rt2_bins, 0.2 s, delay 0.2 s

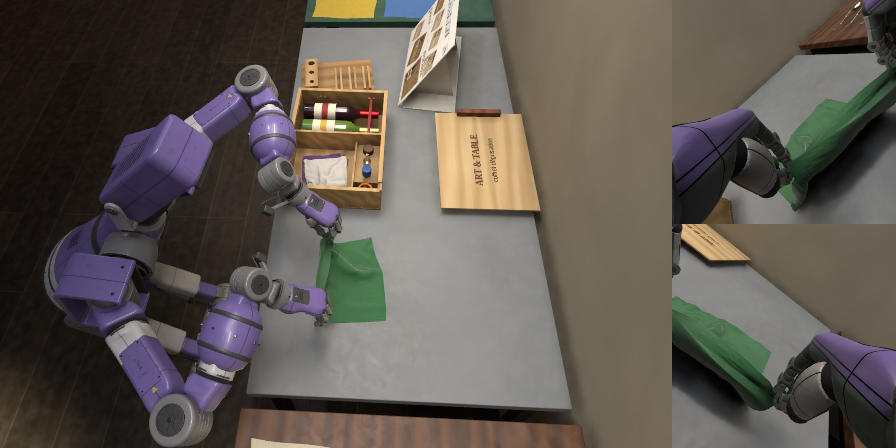R 515 -138 106, 7 1 -100, 99 9 7, 0, tips 17 44 122, 22 56 125, 4 54 125, -12 51 122. L 517 80 106, 7 -2 -100, -97 25 -7, 0, tips 15 -47 121, 22 -57 125, 4 -52 123, -13 -51 122. Base. Camera 656 -617 1202, -9 56 -83, 99 9 -4

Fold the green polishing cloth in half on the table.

0 135 131 128 127 132 126 255 128 128 128 128 128 128 128 128 128 128 128 128 132 131 128 129 130 125 255 128 128 128 128 128 128 128 128 128 128 128 128 128 128 128
